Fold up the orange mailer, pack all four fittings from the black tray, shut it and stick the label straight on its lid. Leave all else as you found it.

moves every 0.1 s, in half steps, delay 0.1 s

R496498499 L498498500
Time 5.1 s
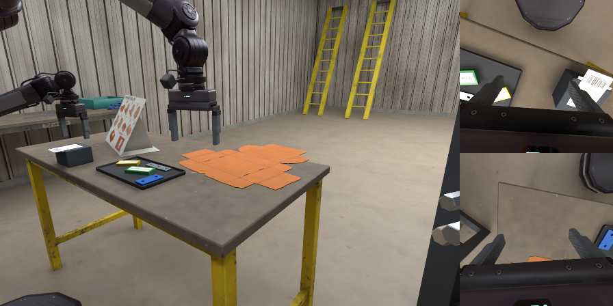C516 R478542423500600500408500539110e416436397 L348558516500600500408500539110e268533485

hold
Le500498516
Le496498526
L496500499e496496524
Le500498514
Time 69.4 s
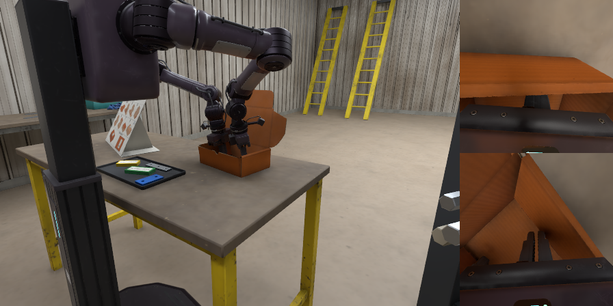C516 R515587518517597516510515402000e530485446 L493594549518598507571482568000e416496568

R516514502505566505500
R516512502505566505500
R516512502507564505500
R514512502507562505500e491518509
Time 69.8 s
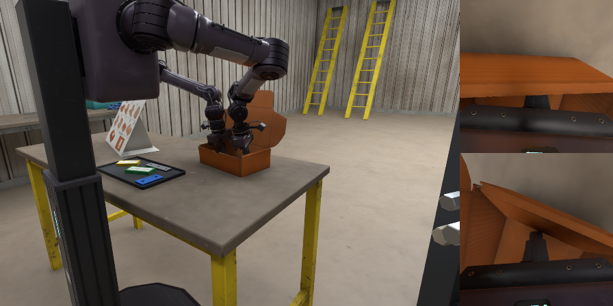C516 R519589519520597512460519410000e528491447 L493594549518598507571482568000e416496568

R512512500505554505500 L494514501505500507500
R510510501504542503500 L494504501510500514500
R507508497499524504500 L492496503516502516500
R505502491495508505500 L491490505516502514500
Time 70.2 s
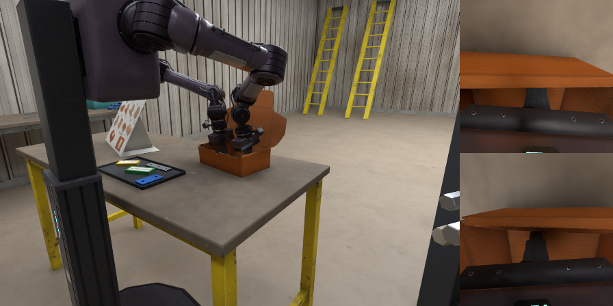C516 R521592519520598508430520431000e527495448 L493594550512599511572484567000e420496566

R508500485 L487490508511502508500
R513498482 L482492513
R515498478 L479496519
R517498478 L481498519
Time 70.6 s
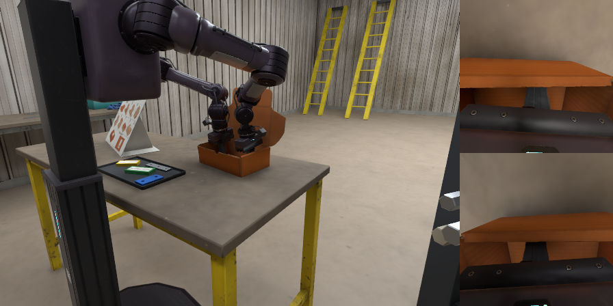C516 R523592517518598506429517432000e527495447 L491592551507598517574483566000e423495565

R517500478 L481500521
R520500477 L478500523
R518500476 L481500521
R522502475 L479502521
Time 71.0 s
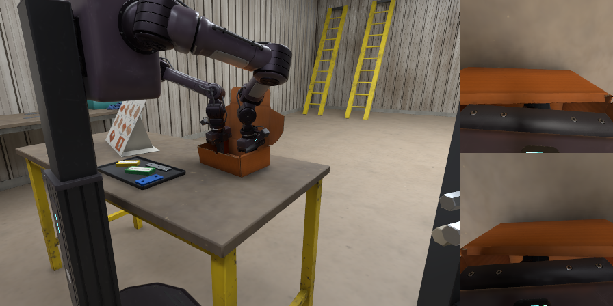C516 R525592514517598507428517432000e529495443 L488592554508598516573483566000e419494567

R517502480 L483504518
R517504480497500493500 L484504516506500501500
R514508484499500490500 L484508516508500499500
R514510484502500488500 L486512514511500496500
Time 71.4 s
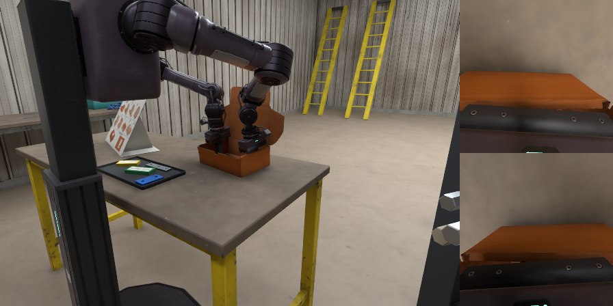C516 R526592514517598508429518432000e529495441 L488592554509598516573482566000e418494567

R512516488506500487500 L488518512513500494500
R510522489506500487500 L491524509513500492500
R505526491506500489500 L493528507511500492500
R501530492508500489500 L493532503512500490500
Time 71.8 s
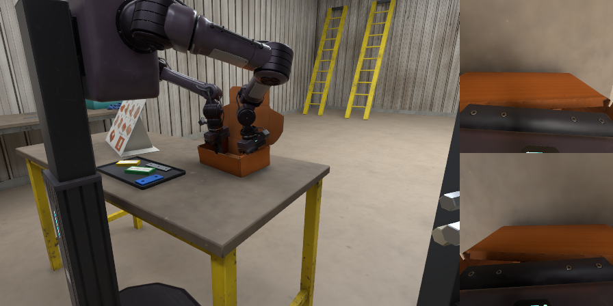C516 R526591514521597511430523433000e529495440 L488592555512597520573478565000e417494568

R499530494 L496532501
R495530493509500491500 L494530499510500489500
hold
hold
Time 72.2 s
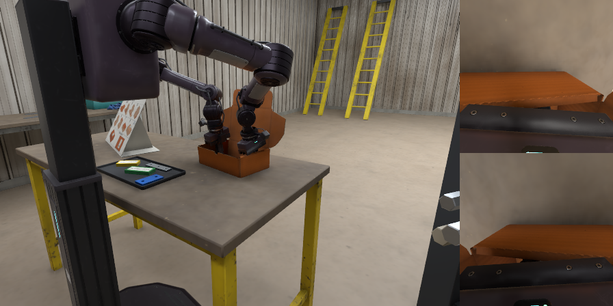C516 R526592514521597512429523433000e529495440 L488593555512597520573478564000e417495568

hold
R497526495510498489500
hold
hold
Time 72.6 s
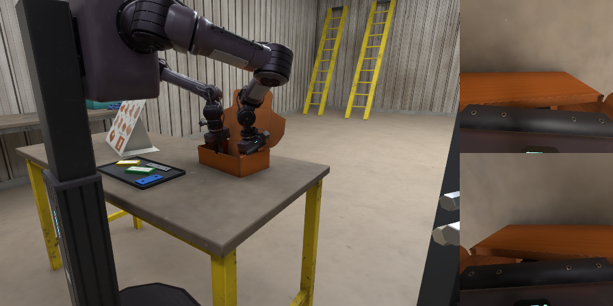C516 R526592514521597511429523433000e529495440 L488593555512597520573478564000e417495567

hold
hold
hold
hold
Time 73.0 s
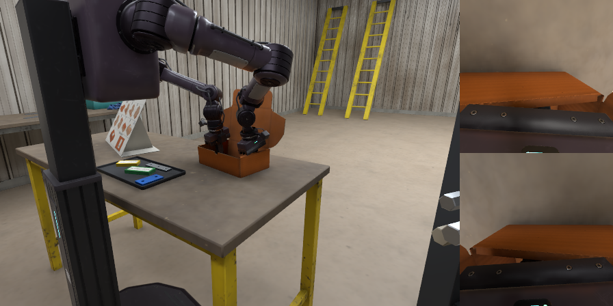C516 R526592514521597511430523433000e529495440 L488593555512597520573478564000e417495567

hold
hold
hold
R494526497 L496526497508500487500
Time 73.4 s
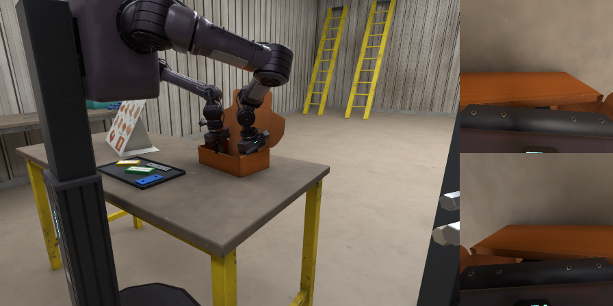C516 R526592514521597511430523433000e529495440 L488593555512597520573478564000e417495567

R494526499511498494500 L499526496
R492524501513498494500 L499526494506500487500
R492524503 L501526492
R492524503513500494500 L501526492506500487500
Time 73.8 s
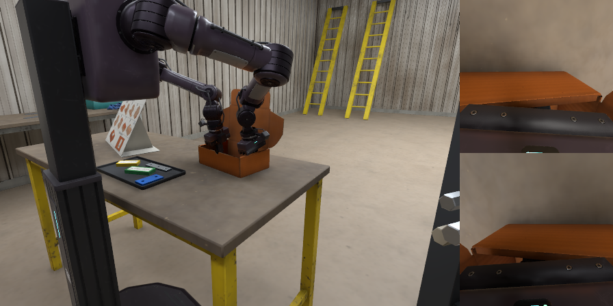C516 R526592514520597512430523433000e529495440 L488593554513597519573477565000e417495568

L503526490
R492526501511500492500
hold
hold
R487508506510500489540 L506508487508500487540
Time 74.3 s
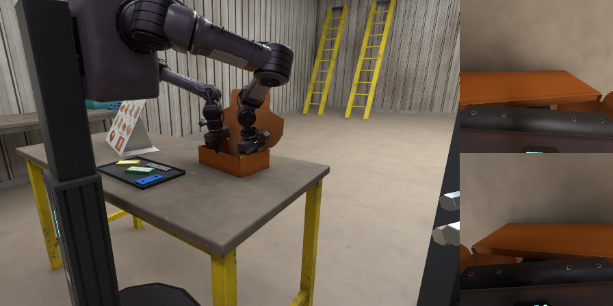C516 R526592514519597513430523433000e529495439 L489593554514597519573478564000e417495568

R482490510510496489500e502494498 L509490481508504489500e500494502
R476474509508482489500 L505476477511518492500e503482505
R478462499502466488500 L497462477513532496500
R475452490496452487500 L489452476512546504500
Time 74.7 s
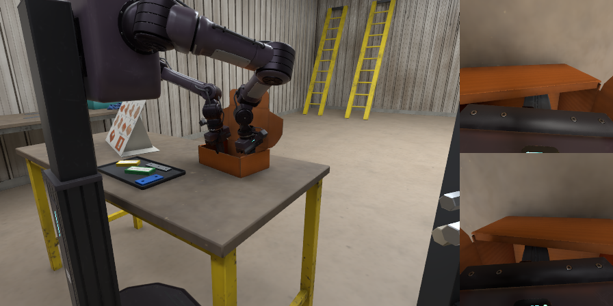C516 R523590516521597516435526429006e530494439 L490590551516597520577475559006e417493568

R473452488490444488500 L485452476513556508500
R476454486487442490500 L483452475513558510500
R475452488487442490500 L483454477510558512500
R474452486487442490500 L485454478510558514500
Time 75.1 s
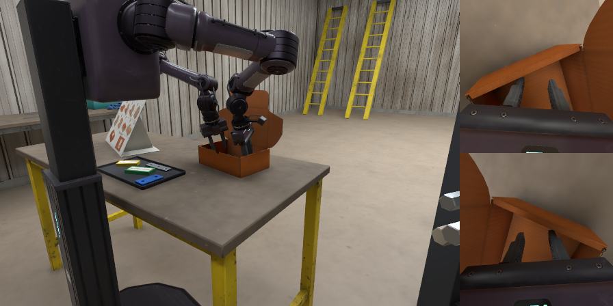C516 R518580513522596518470524408040e532487437 L487580546520596521594476522040e416486571

R476456486487442492500e506462501 L483456477510558512500
R488468482487442492500e505464497 L479466489510560512500
R503480478485442490500 L477480505510560512500
R514492476485442490500 L477492517510558514500e484474510
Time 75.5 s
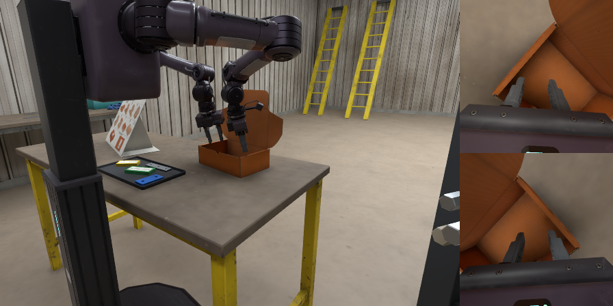C516 R514570510520596519515516402040e534479437 L484571543520596519596485477040e416478572

R518498474487442492500 L476498523510558512500e482476510
R520502473487444492500e504488472 L476502523510554512500e478482509
R518504476489450492500e501486482 L479506519509548509500
R510524487495468495500e499498494 L488526514505532505500
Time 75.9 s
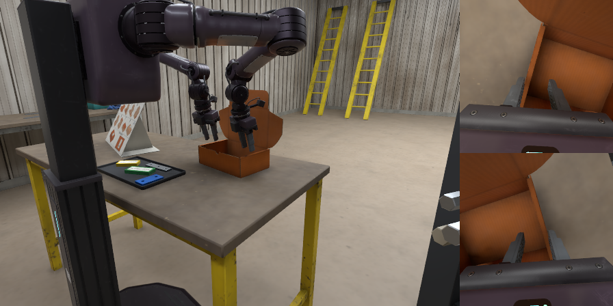C516 R518570504519597517556503417040e535475431 L479570547519597518578497437040e411473574

R503552492498486498500 L491552505501514504500
R500554498 L498552502
R500544500500500500500 L498544500
R498524498 L498524498
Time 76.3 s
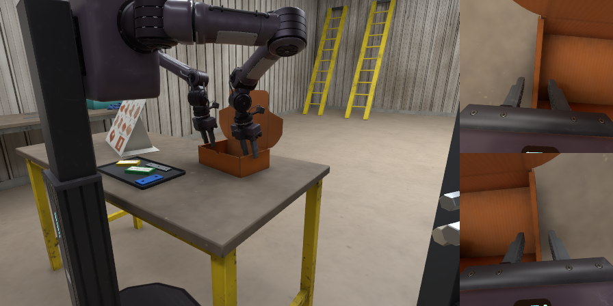C516 R520578503519597517568500427040e535478430 L477578549518597518568501426040e411476574

hold
hold
R498498500
hold
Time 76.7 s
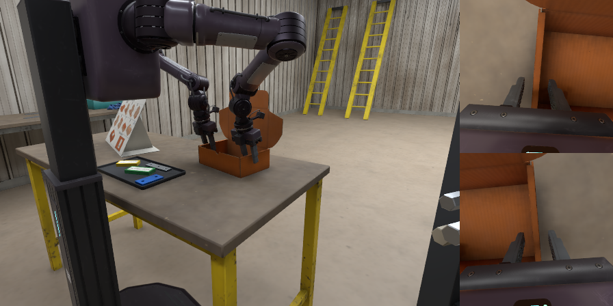C516 R520581503519597517568500427040e535479431 L477581549518597518568501426040e411478574

hold
R498500500500500500460 L498500500500500498460
hold
hold
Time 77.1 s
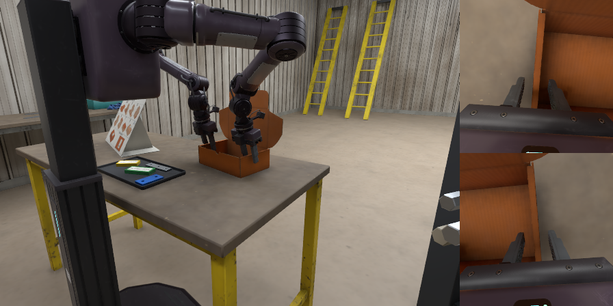C516 R520581503519597517568500427040e535479431 L477581549519597518568500426040e411478574

hold
hold
hold
hold
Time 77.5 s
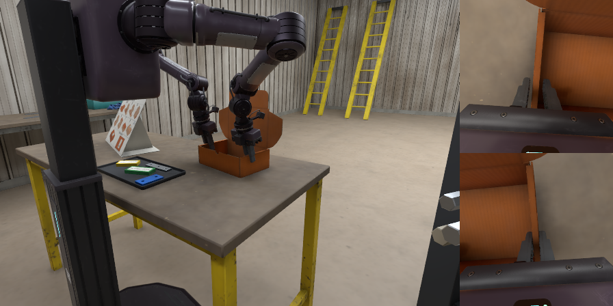C516 R520581503519597517568500427009e535479431 L477581549519597518568500426014e411478574

hold
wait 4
R498490500 L498490498
R498476498 L499476496
R498470488 L500470488
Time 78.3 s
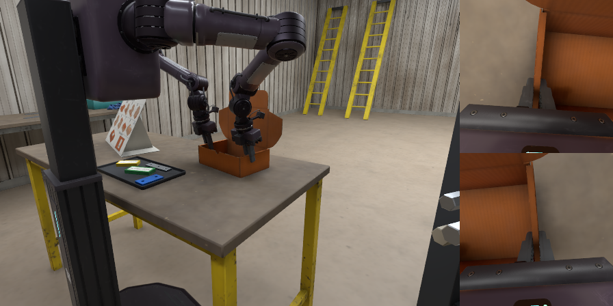C516 R520581503519597517568500427009e535479431 L477581549519597518568500427009e411478574

R496472471 L498472469
R496478461 L496478459
R496486461 L498486459
R496492471 L498492469
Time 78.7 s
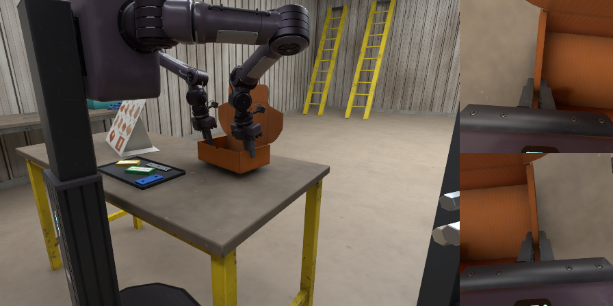C516 R519575498519597517568500427009e536476425 L477575544519597518568501427009e412476574

R498496488 L498496486
hold
hold
hold
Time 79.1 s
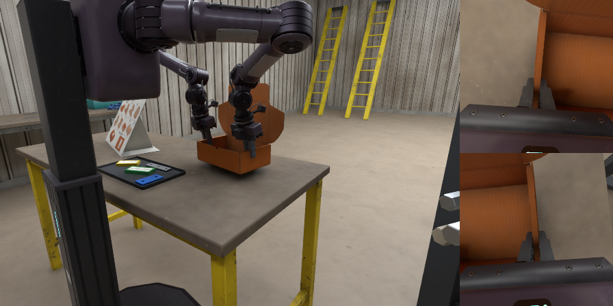C516 R520574494519597517568500427009e536475421 L477574540519597518568501427009e414476573

B497498500
B489493500
B478486500
B467479501
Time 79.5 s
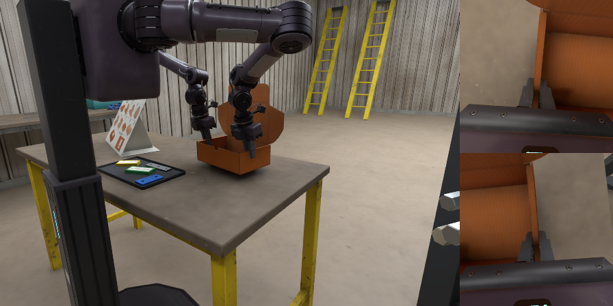C516 R519574493519597517568499427009e535475419 L476575539518597517568500427009e414476571

R496496489 B458474501
B452470502
B448468502
B448467502
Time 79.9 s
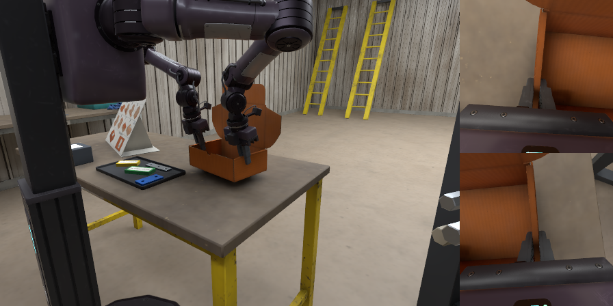C516 R513574472519597517568500427009e530475400 L470574518519597518568500427009e408476551

B451469501
B457473501
B464478501
B473483501
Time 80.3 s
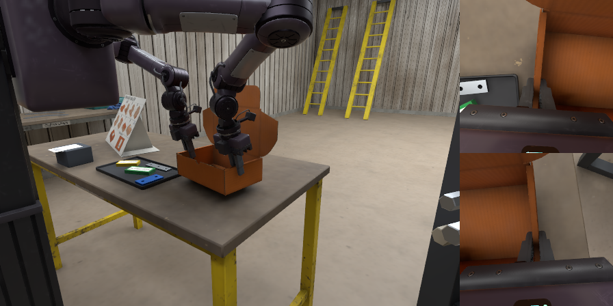C516 R506574448519597518569500427009e523476376 L463574494519597518569501427009e401476527

B485490501
hold
hold
hold
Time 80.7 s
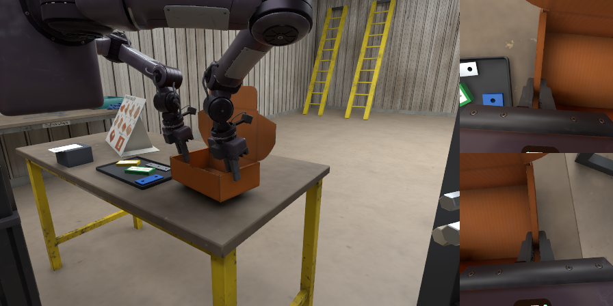C516 R504574439519597518569500427009e521476368 L461574485519597518569501427009e398476518

hold
hold
hold
hold
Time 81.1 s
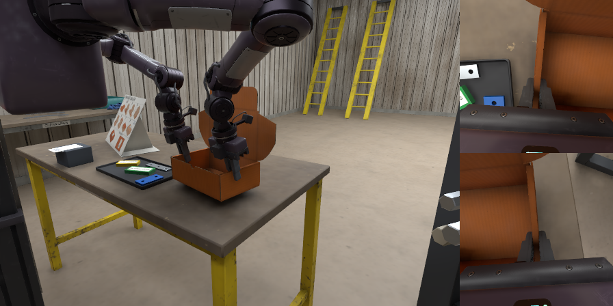C516 R504574441519597517569500427009e521476368 L461575486518597518569500427009e398476518

hold
hold
hold
R496512497 L496512499
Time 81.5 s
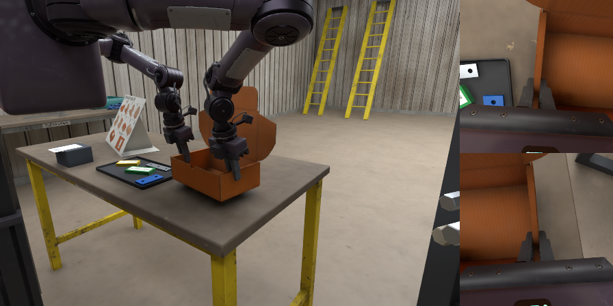C516 R504574440519597517569500427009e521476368 L461575486518597518569500427009e398476518

R496526497 L498526498
R498532500 L498532500
R500526500 L500526500
R498516500 L498516500
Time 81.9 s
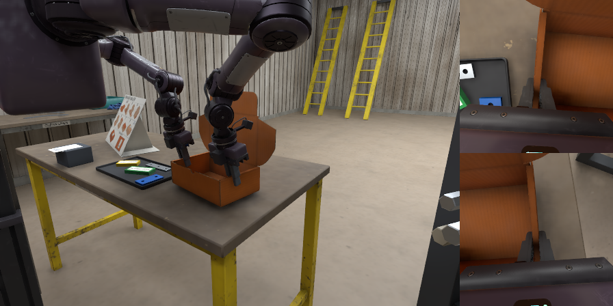C516 R504579440518597517569500427009e521478368 L461579486519597518569500427009e398479518

hold
hold
hold
hold
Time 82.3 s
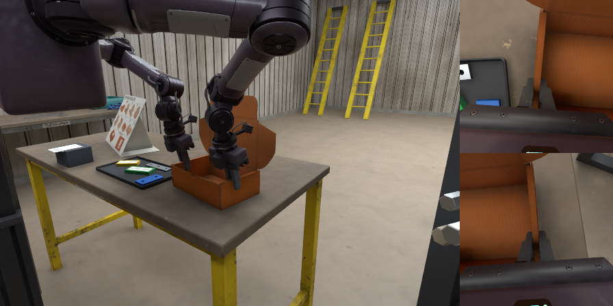C516 R504581440518597517569500427009e521479369 L461581486519597518569500427009e398480518

hold
R498498500500500500531 L498498500500500500540
L498498500500500500540
L498498500500500500540
L498498500500500500540
L498498498500500500540
L498498498500500500540
L498498500500500500535
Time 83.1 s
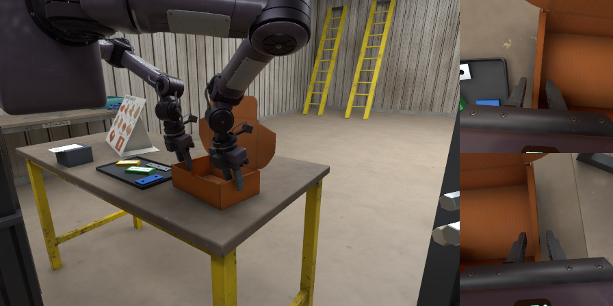C516 R504581440518597517569500427039e521479369 L461581486519597518569500427040e398480518

hold
hold
hold
hold
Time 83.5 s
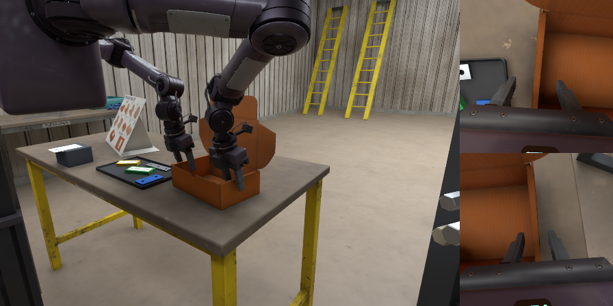C516 R504581440518597517569500427040e521479369 L461581486518597518569500427068e398480518

hold
R498492500 L498494498
R498486500 L498488498
R498472498 L498472500
R498452498 L496452499
R502442484 L481444507502510500500
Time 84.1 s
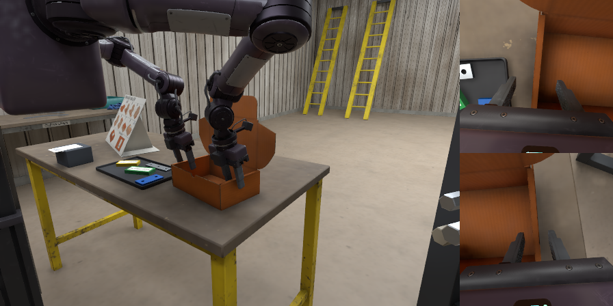C516 R504578440518597517569500427040e521478368 L461578486519597518569500427068e398478518

R514446458498500500500 L456450522502528500500
R522458434498500502500 L433464533500544502500
R528470419497500504500 L418478538498552502500
R531478412e476484399 L409490541498558502500e360478516
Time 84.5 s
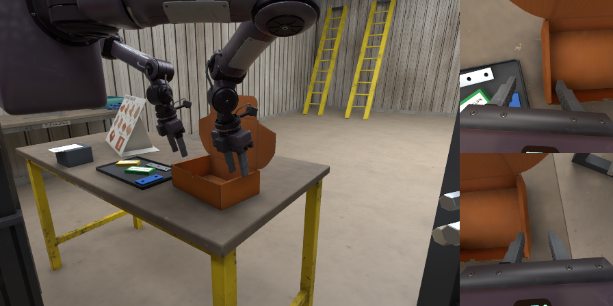C516 R507567432518597517569500427040e520472356 L452568490521597514553501415068e385471522

R531482414497500504500 L406496545500560502500e359486499
R527484427 L406504545500560502500
R520488444496500501500 L402516546500558502500
R511492465 L404524547500554502500
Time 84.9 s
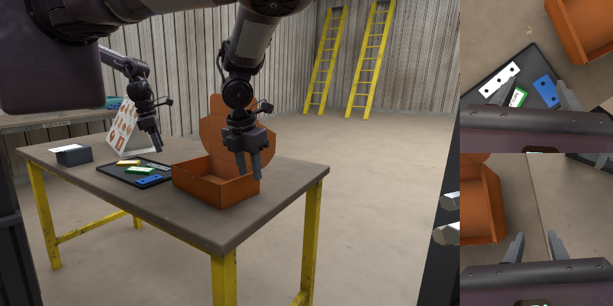C516 R514563414515598516569501427040e514470334 L432567499523597503512500401068e353469522

R504496486 L411528543500548502500
R500500498500500500500 L426526536500540502500
R500500500 L446518524500528500500
L468510513502518500500
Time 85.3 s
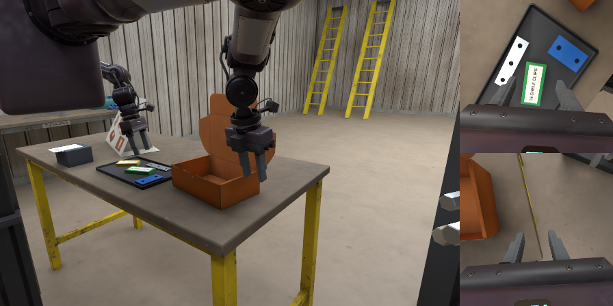C516 R516562410515598514569500428040e512471330 L413573508522597494476500403068e331472514

hold
L496500499
hold
hold
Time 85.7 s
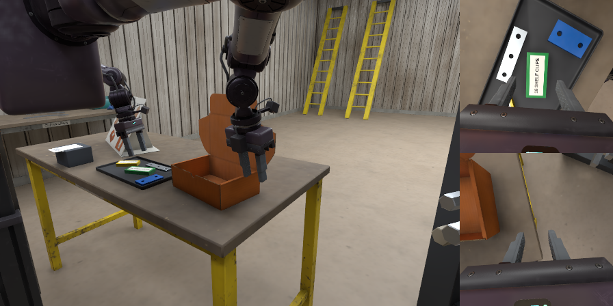C516 R516562410515598514569500428040e512471330 L409574510522597493469500405068e328472512

hold
hold
R501498496 L498498498
hold
hold
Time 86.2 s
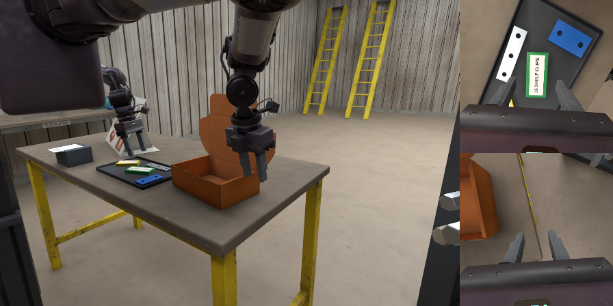C516 R516562410515598514569500428040e512471330 L409574510522597493469500405068e328472512

hold
L496516497500498500500
L496536497
L498552498500496500500
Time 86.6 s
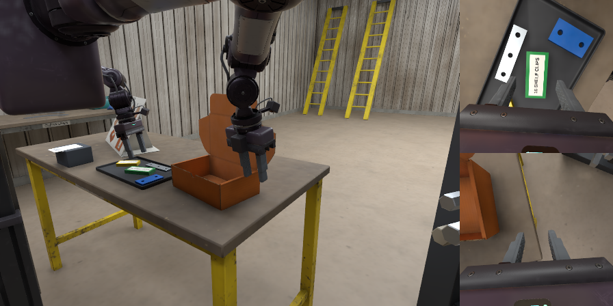C516 R516562409515598514569500428040e512471330 L409577510521597493470500405068e328473512

L498558498500494500500e525518512
L496554497
L496544497
L500530498
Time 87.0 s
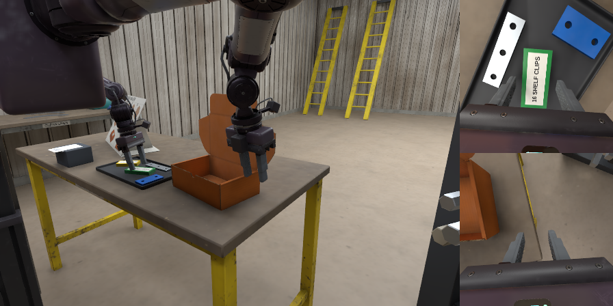C516 R516562410515598514569500428040e512470330 L409589509521598493472500404068e333476515

L500520498
L498510500
L498502500
hold
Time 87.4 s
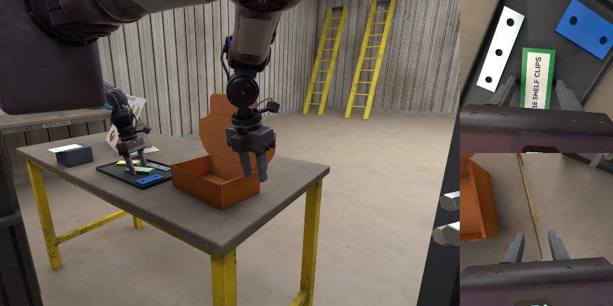C516 R516562410515598514569500428040e512470330 L409593510521597494472500404068e336477516

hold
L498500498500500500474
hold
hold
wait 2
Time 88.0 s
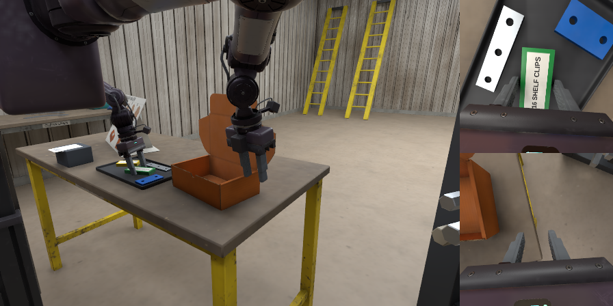C516 R516562410515598514569500428040e512470330 L409593509521597494472500404053e336477516

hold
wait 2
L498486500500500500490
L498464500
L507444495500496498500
